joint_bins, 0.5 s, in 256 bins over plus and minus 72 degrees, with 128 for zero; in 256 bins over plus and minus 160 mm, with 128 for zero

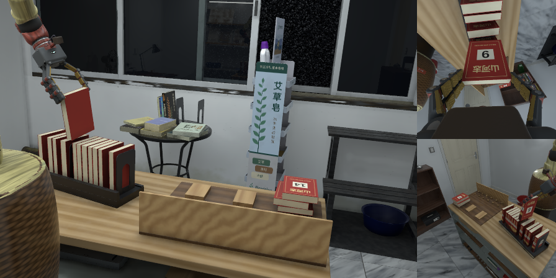R joints -21 32 10 88 -34 71 -32, 625 72 351, -5 -58 -81, 94 -29 15, 112. Torso joints 404. Base. Camera -595 -602 588, 95 15 -27, 17 -98 5

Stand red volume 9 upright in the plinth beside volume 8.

128 129 129 128 127 126 129 199 128 128 128 128
